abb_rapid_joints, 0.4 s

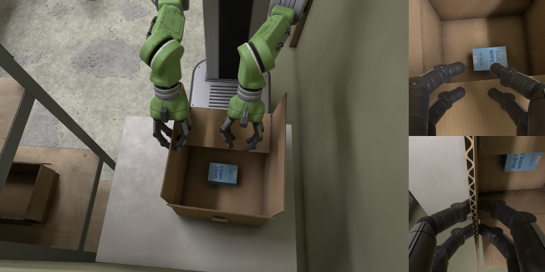R joints -6 -5 60 60 145 109 64, 624 -145 227, 43 4 -90, 5 100 7, 0, tips 18 -7 146, 18 7 147, -18 7 147, -18 -7 147. L joints -20 1 36 78 141 106 -113, 597 31 186, 46 -7 -88, -15 -99 0, 30, tips 18 23 147, 18 -23 147, -18 -23 147, -18 23 147. Torso joints 745. Camera 923 -9 957, -40 -7 -91, -8 100 -4
T_ROB_R: MoveAbsJ [-5.7,-4.8,60.5,59.6,144.7,108.9,64.2], vmax, fine, tool0;
T_ROB_R: g_MoveTo 0.0;
T_ROB_R: Set_thumb [18.4,-7.1,146.3];
T_ROB_R: Set_index [18.4,6.6,146.5];
T_ROB_R: Set_middle [-18.4,6.6,146.7];
T_ROB_R: Set_ring [-18.4,-7.0,146.7];
T_ROB_L: MoveAbsJ [-20.4,1.2,36.2,77.8,140.8,106.2,-113.3], vmax, fine, tool0;
T_ROB_L: g_MoveTo 30.1;
T_ROB_L: Set_thumb [18.4,23.3,146.6];
T_ROB_L: Set_index [18.4,-22.8,146.9];
T_ROB_L: Set_middle [-18.4,-22.9,146.9];
T_ROB_L: Set_ring [-18.4,22.8,146.9];
Set_torso [744.7];

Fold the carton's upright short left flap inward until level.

T_ROB_R: MoveAbsJ [-5.7,-4.9,60.5,59.6,144.7,109.0,64.2], vmax, fine, tool0;
T_ROB_R: Set_thumb [18.4,3.3,141.4];
T_ROB_R: Set_index [18.4,-11.0,137.7];
T_ROB_R: Set_middle [-18.4,-11.0,137.7];
T_ROB_R: Set_ring [-18.4,10.0,137.9];
T_ROB_L: MoveAbsJ [-18.7,13.0,33.2,71.6,144.0,96.4,-109.6], vmax, fine, tool0;
T_ROB_L: Set_thumb [18.4,22.6,147.1];
T_ROB_L: Set_index [18.4,-23.1,147.0];
T_ROB_L: Set_middle [-18.4,-23.1,147.0];
T_ROB_L: Set_ring [-18.4,23.1,147.0];
